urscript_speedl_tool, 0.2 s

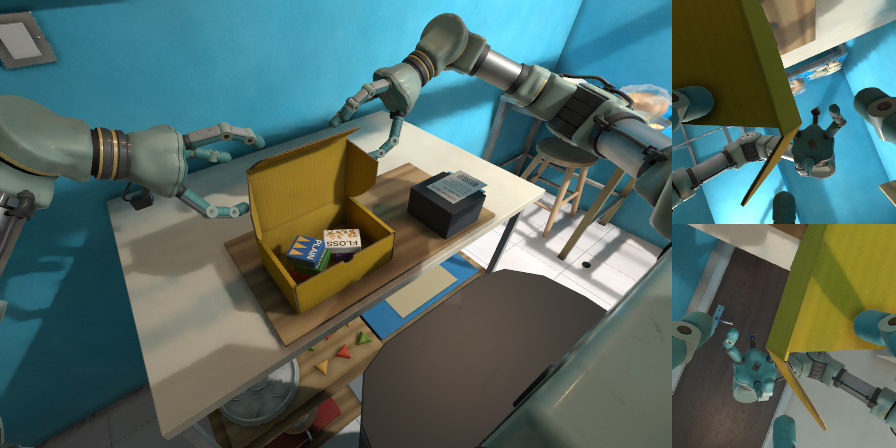R 21 263 541, -75 48 -47, 49 -9 -87, 99, tips 0 -58 146, 50 28 147, -50 29 147. L -157 263 418, 70 48 53, -64 8 77, 100, tips 0 58 146, 51 -29 147, -50 -29 147. Base. Camera 503, -2 67 74, 100 3 0

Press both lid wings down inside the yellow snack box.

speedl(in_tool([-0.013, 0.022, 0.040, 0.05, 0.03, 0.05]), a=5) # right
rq_move(77) # right
set_thumb([0.000, 0.000, 0.000]) # right
set_index([0.000, 0.000, 0.000]) # right
set_middle([0.000, 0.000, 0.000]) # right
speedl(in_tool([-0.017, -0.022, 0.042, -0.05, 0.06, -0.08]), a=5) # left
rq_move(76) # left
set_thumb([0.000, 0.000, 0.000]) # left
set_index([0.000, 0.000, 0.000]) # left
set_middle([0.000, 0.000, 0.000]) # left
set_base([0.000, 0.000, 0.00])
